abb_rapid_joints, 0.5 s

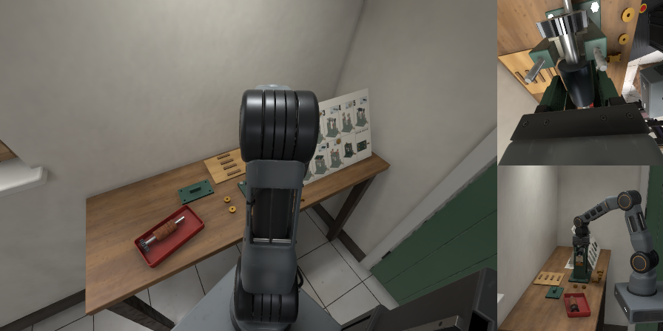R joints 48 15 110 0 56 61, 337 -306 922, -1 0 -100, -95 31 1, 53. Torso joints 414. Base. Head -45 46. Camera -3 109 1443, 49 -49 -72, -71 -70 0
MoveAbsJ [47.7,14.9,109.6,-0.3,55.9,60.7], vmax, fine, tool0;
g_MoveTo 53.5;
Set_torso [413.7];
Set_base [0.0,0.0,0.0];
Set_head [-45.2,45.9];

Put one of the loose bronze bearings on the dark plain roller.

MoveAbsJ [47.8,11.3,105.6,-0.3,63.4,60.7], vmax, fine, tool0;
